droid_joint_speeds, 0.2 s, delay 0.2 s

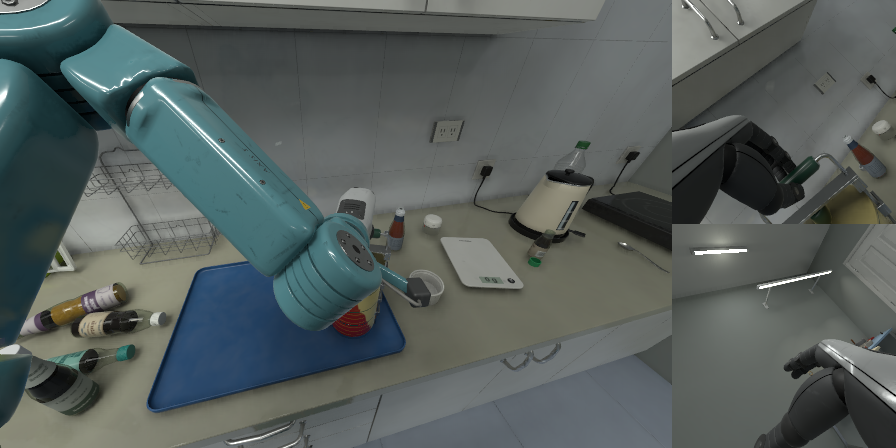R joints -24 -4 5 140 80 61 -29, 311 -436 1049, 81 -58 6, -55 -74 39, 96, tips 15 -12 123, 21 106 124, 4 106 125. L joints 139 18 -118 137 47 -96 130, 474 87 1132, 58 8 -81, -80 -11 -59, 13, tips 16 -30 124, 21 -58 125, 5 -58 125. Torso joints 298. Base. Head 18 35. Camera 156 27 1370, 78 25 -58, 31 -95 0

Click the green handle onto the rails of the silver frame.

[0.00, 0.00, 0.00, 0.00, 0.00, 0.00, 0.00, 0.00, 0.000, 0.000, 0.000, 0.000, 0.000, 0.000, 0.000, 0.000, 0.000, 0.01, 0.00, -0.02, -0.01, 0.00, 0.02, 0.01, 0.81, -0.001, 0.041, 0.006, 0.002, -0.034, 0.007, 0.000, -0.022, 0.003, -0.001, 0.000, 0.000, 0.00, 0.00, 0.00]
